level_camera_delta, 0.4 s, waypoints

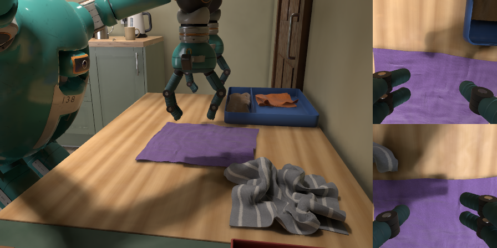R 15 194 648, 0 100 0, -99 0 16, 54, tips 0 -36 145, 12 35 147, -12 35 146. L 57 193 896, 0 100 1, 99 0 -17, 52, tips 0 35 145, 12 -34 146, -12 -34 146. Base. Camera 318, 0 32 95, 100 1 0

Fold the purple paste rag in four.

R502533505500503501499t500500501i500499500m500499500 L504534493500503501501t500500500i500500500m500499501 B500500500
